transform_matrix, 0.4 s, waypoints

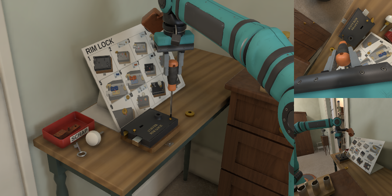R 721 9 226, 0 0 -100, 19 98 0, 31. Base. Camera -200 497 725, 79 -35 -50, -40 -92 1
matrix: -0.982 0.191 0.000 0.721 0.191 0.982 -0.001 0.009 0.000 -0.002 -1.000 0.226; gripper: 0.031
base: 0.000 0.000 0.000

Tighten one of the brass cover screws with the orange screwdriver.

matrix: -0.642 -0.766 0.001 0.720 -0.766 0.642 -0.002 0.015 0.001 -0.002 -1.000 0.220; gripper: 0.000
